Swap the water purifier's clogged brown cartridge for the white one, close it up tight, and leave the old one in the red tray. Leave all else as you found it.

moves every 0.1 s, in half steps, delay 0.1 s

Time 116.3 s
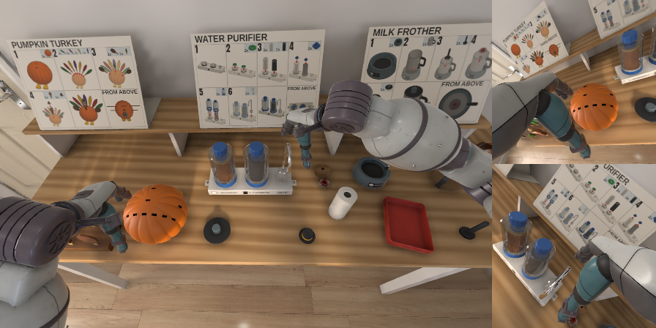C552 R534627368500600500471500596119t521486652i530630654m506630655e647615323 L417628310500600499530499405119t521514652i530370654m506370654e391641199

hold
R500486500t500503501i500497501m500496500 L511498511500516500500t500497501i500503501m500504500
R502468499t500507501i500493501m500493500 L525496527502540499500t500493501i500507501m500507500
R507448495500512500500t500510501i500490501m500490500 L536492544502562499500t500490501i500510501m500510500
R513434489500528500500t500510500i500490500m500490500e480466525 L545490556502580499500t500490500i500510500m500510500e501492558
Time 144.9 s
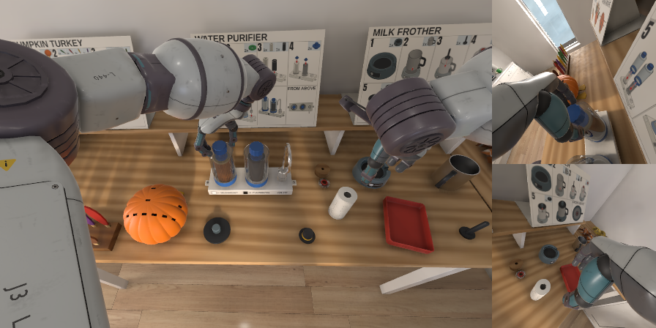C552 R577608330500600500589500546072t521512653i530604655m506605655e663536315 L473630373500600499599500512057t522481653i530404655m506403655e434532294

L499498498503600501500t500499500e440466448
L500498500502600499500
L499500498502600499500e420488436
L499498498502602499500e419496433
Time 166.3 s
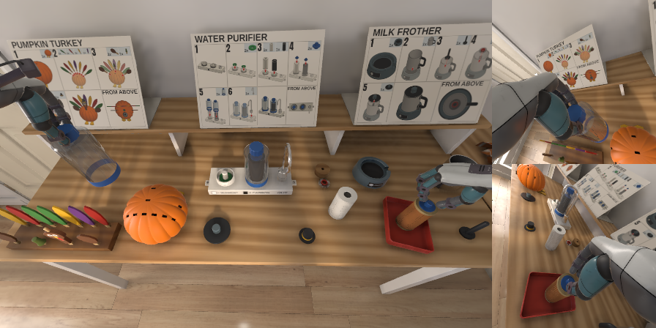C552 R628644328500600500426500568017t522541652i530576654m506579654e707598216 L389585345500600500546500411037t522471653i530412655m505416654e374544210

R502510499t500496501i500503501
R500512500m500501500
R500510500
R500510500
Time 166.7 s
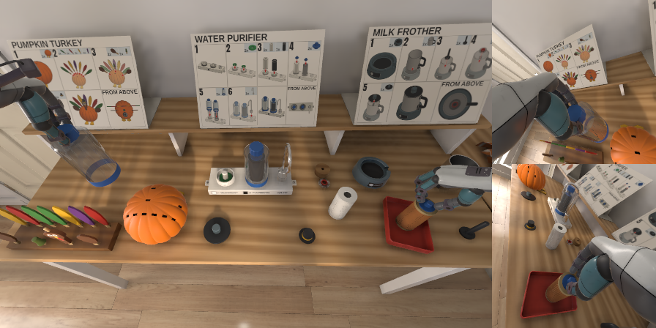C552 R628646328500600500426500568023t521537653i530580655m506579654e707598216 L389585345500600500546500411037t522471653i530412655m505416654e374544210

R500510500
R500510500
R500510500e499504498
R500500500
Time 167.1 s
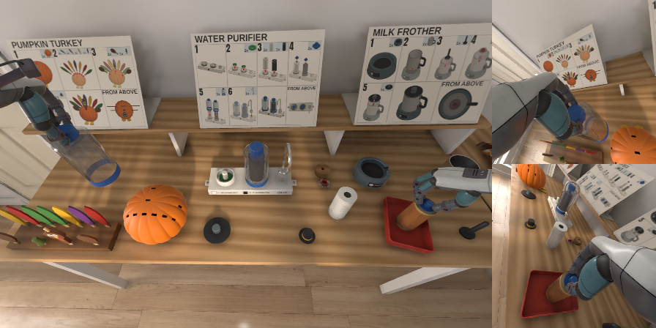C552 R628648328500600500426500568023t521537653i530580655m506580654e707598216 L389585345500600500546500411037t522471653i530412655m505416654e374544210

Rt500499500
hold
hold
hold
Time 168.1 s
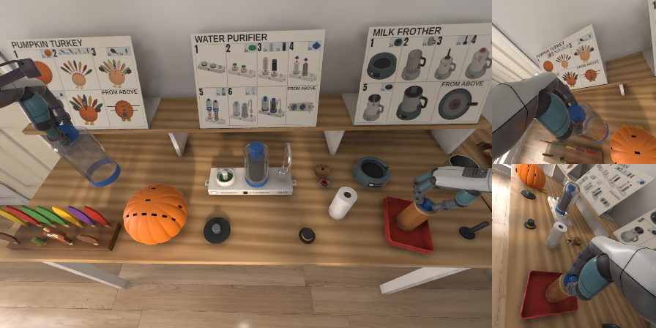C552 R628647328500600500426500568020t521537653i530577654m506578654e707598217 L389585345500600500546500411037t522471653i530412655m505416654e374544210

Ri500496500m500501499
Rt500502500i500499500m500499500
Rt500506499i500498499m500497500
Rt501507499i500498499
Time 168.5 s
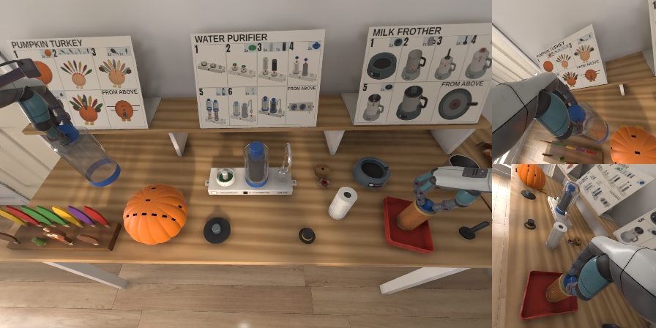C552 R628647328500600500426500568019t521537653i530574655m506577655e707598217 L389585345500600500546500411037t522471653i530412655m505416654e374544210

hold
Ri500497499
Rt500507498i500496499m501497499
hold
hold
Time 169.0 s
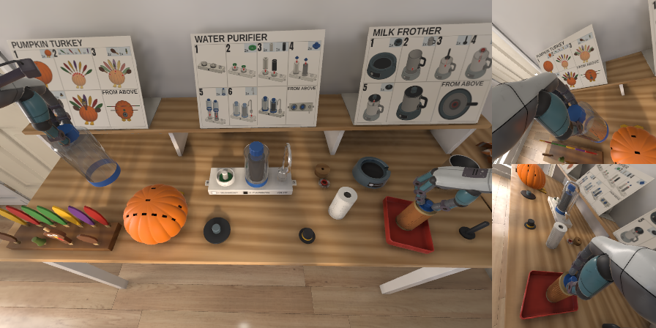C552 R628647328500600500426500568018t522538653i530575655m506577655e707598217 L389585345500600500546500411037t522471653i530412655m505416654e374544210

R500482500
R497460499
R488436502e503494518
R472426506e503492537
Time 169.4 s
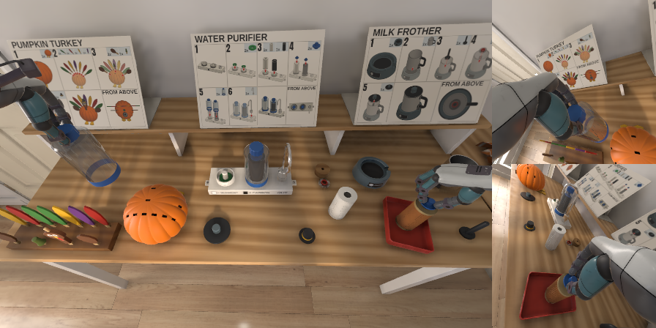C552 R627641328500600500426500568018t521538653i530575655m506577655e707597218 L389585345500600500546500411037t522471653i530412655m505416654e374544210

R437438513e507472570
R403458520t501508498i500495498m500496498e508456600
R385476524t501509498e502448619
R381488526t501510498i500494498e495442626
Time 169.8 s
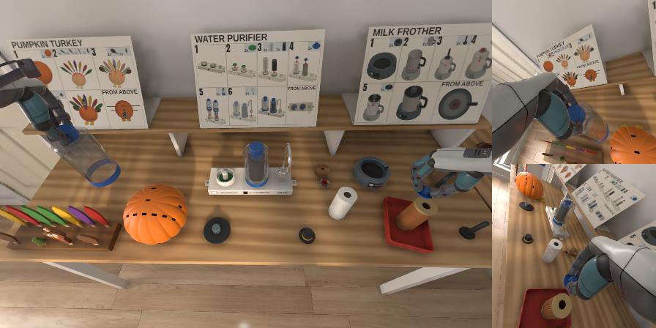C552 R612629332500600500426500568018t522537653i530575655m506577655e709588238 L389584345500600500546500411037t522471653i530412655m505416654e374544210

R384500523500500500500e485436630
R390506520i499494498e479436624
R404510517
R421510517
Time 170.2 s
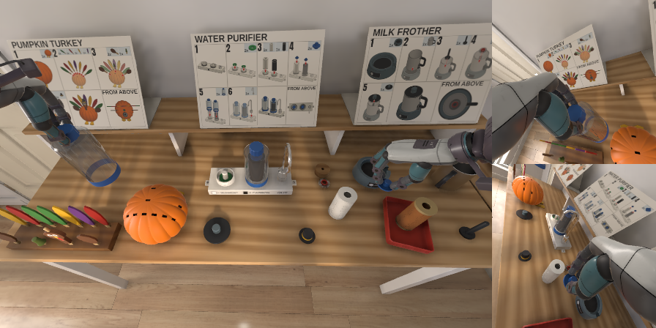C552 R587629337501600499426501568018t522538653i530575654m506577655e704575265 L389585345500600500546500411037t522471653i530412655m505416654e374544210

R445510512
R466508506
R482504503
R492502501
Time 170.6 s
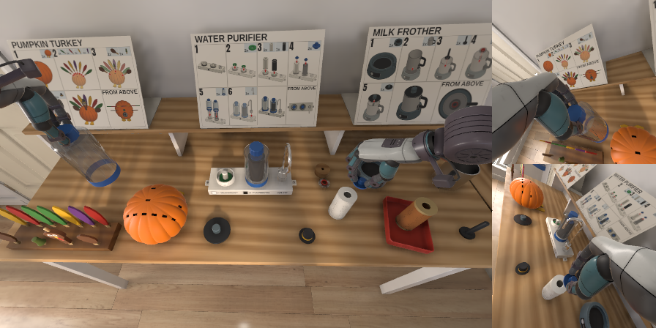C552 R576631339501600499426501568018t522538653i530575654m506577655e700570275 L389585345500600500546500411037t522471653i530412655m505416654e374544210

hold
hold
R494516500
R488534502
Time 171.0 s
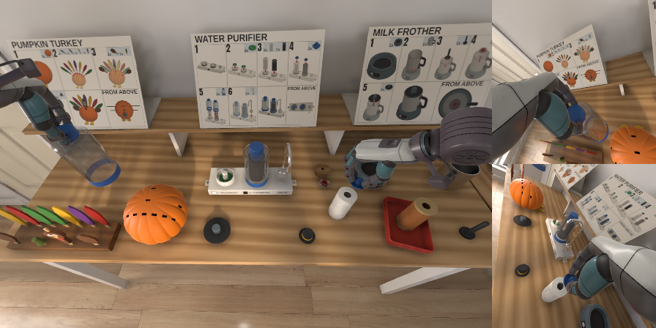C552 R575631339500600500426500568018t522538653i530575654m506577655e700569276 L389585345500600500546500411037t522471653i530412655m505416654e374544210

R490546502
R494548500
R496540501
R500528500
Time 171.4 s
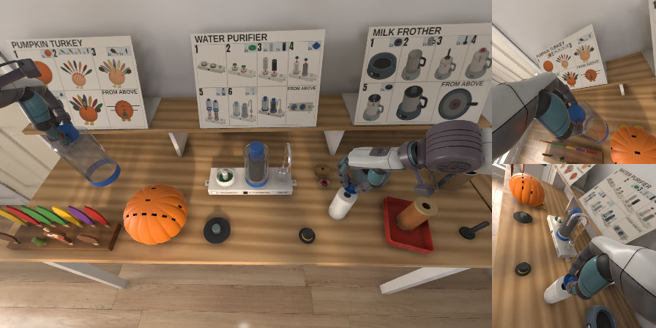C552 R573640340501600500426501568018t522538653i530575654m506577655e698569280 L389585345500600500546500411037t522471653i530412655m505416654e374544210

R499514498
R500504500
hold
hold
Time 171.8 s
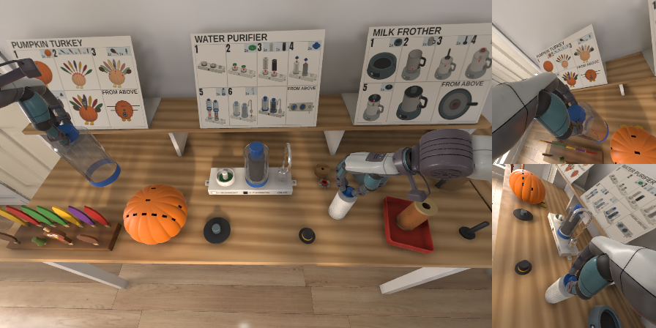C552 R573644340500600500426500568018t522538653i530575654m506577655e698570281 L389585345500600500546500411037t522471653i530412655m505416654e374544210

hold
R500504500
R500508500
R500510500
R500510500
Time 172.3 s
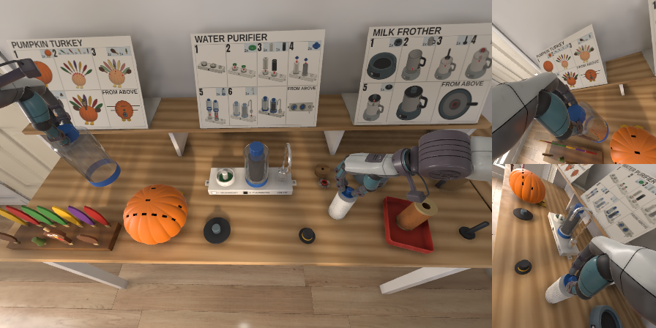C552 R573645340500600500426500568018t522538653i530575654m506577655e698570281 L389585345500600500546500411037t522471653i530412655m505416654e374544210

R500512500
R500512500
R500510500
R500508500
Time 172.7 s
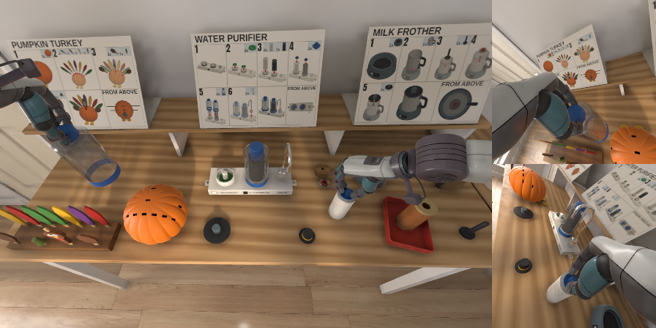C552 R573648340500600500426500568018t522538653i530575654m506577655e697570282 L389585345500600500546500411037t522471653i530412655m505416654e374544210

R500510500
R500500500
hold
hold
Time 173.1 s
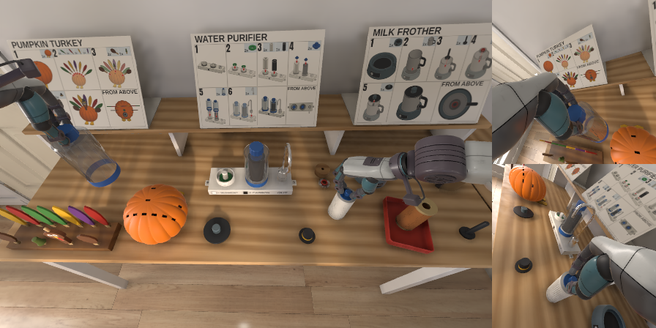C552 R573648340500600500426500568018t522538653i530575654m506577655e697570282 L389585345500600500546500411037t522471653i530412655m505416654e374544210

hold
hold
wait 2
R502500499t500505498i500499499m500500499
Rt500495499i500509500m500508499
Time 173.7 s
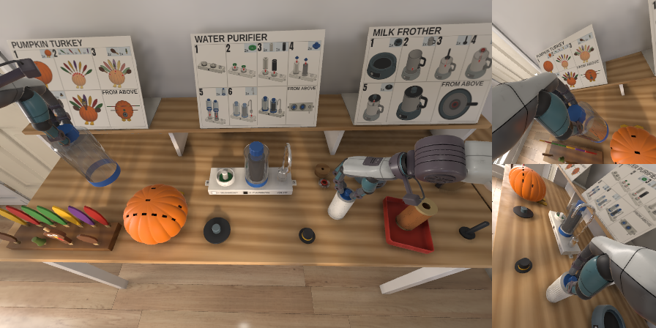C552 R573648340500600500426500568018t522538653i530575654m506577655e697570282 L389585345500600500546500411037t522471653i530412655m505416654e374544210

Rt500486500i500516500m500509499
Rt500484500i500517500m500515500
Rt500489500
Rt500495500
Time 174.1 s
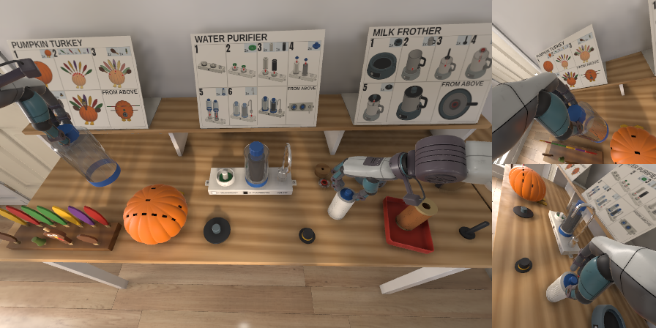C552 R573648340500600500426500568042t522527653i530590654m506588654e697571281 L389585345500600500546500411037t522471653i530412655m505416654e374544210

hold
hold
Rt500497500i500503500m500503500
Rt500494500i500506500m500506500
hold
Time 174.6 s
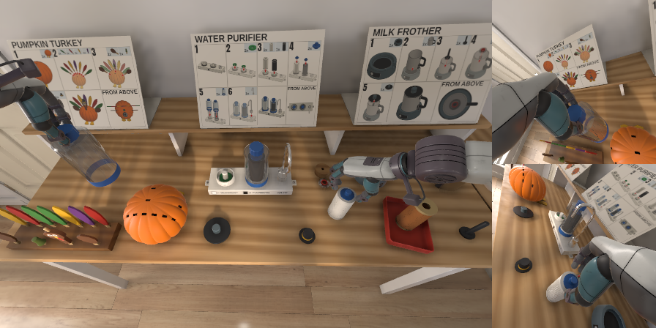C552 R573648340500600500426500568056t521520653i530596654m506596654e697571281 L389585345500600500546500411037t522471653i530412655m505416654e374544210

hold
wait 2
R500504500t500496500i500504500m500503500
R499512498m500504500
R499526498
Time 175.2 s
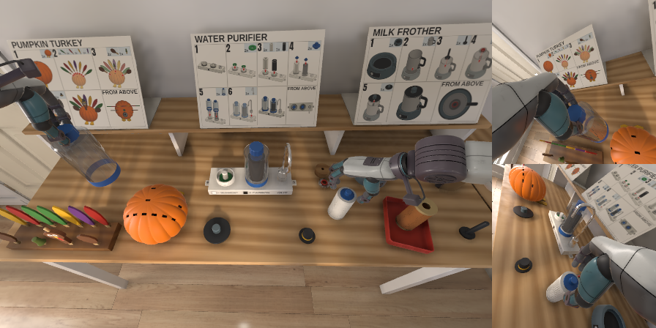C552 R573648340500600500426500568066t521515653i530601654m506601654e697571282 L389585345500600500546500411037t522471653i530412655m505416654e374544210

R500538500
R500540500
R500536500
R502522499
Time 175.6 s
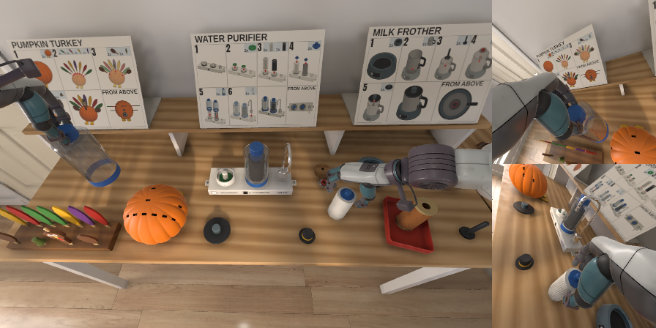C552 R573656340501600500426500568071t521512653i530604654m506604654e696571283 L389585345500600500546500411037t522471653i530412655m505416654e374544210

hold
hold
Rt500503500i500498500m500499500
Rt500506500i500495500m500496500
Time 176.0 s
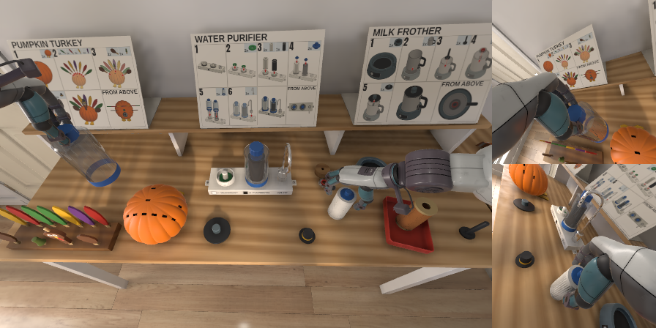C552 R573658340500600500426500568071t521513653i530603654m506604654e696572284 L389585345500600500546500411037t522471653i530412655m505416654e374544210

Rt500509500i500491500m500492500
Rt500510500i500490500m500490500
Rt500511500i500489500m500489500
Rt500499500i500498500m500489500
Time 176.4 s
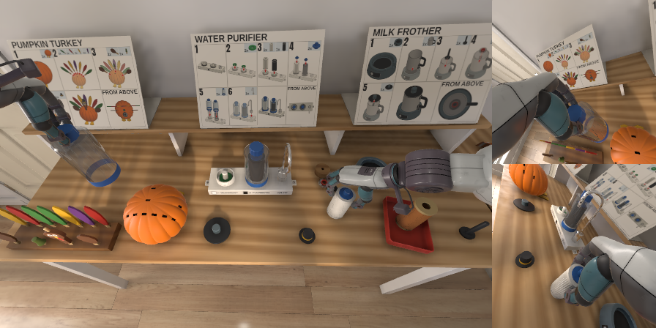C552 R573658340500600500426500568051t521522653i530594654m506593654e696572284 L389585345500600500546500411037t522471653i530412655m505416654e374544210

Rt501504500i500497500m500501500
Rt501515498i500492499m500500499
Rt502525495i500487497m501498498
Rm501495498
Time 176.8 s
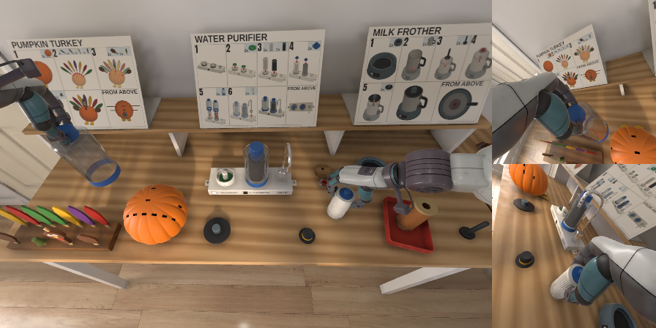C552 R573658340500600500426500568049t521523653i530593655m506593654e696572284 L389585345500600500546500411037t522471653i530412655m505416654e374544210

Rt502523495i499483497m501491498
Ri499482497
Rm500491498
R500498500
R500480500
R500454500
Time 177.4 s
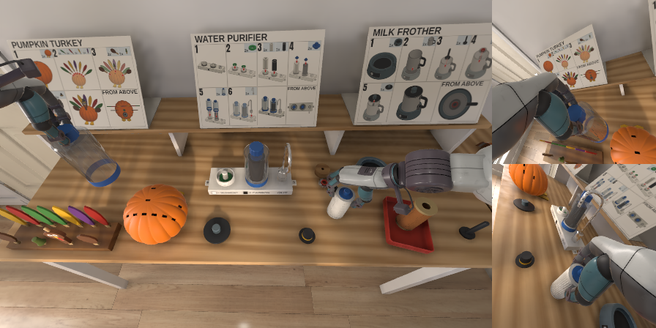C552 R573658340500600500426500568048t521524653i531593654m506592654e696572284 L389585345500600500546500411037t522471653i530412655m505416654e374544210

R499426498500502500500
R499404498500504500500
R500390500500508500500
R500382500500510500500
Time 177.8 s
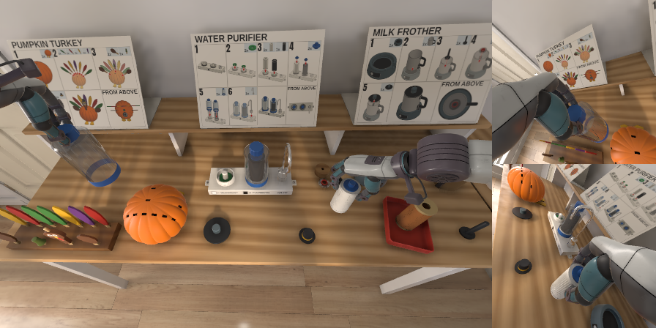C552 R573640340500600500428500569048t521524653i531593654m505592654e698570280 L389585345500600500546500411037t522471653i530412655m505416654e374544210

R496380501500510500500e498476505
R489380504497510499500e489466517
R468386512497510499500e472452545
R446396521499510498500e456438570
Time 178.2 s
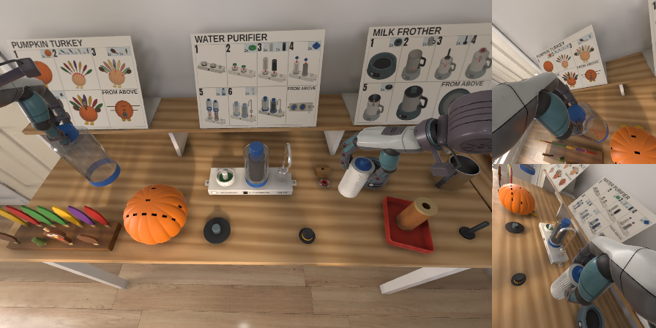C552 R571614340500600500434500575048t521524653i531593654m505592654e696563283 L389584345500600500546500411037t522471653i530412655m505416654e374544210

R425408528500510500500e438424584
R411418532500510500500
R403434533500512500500
R398452535500512500500
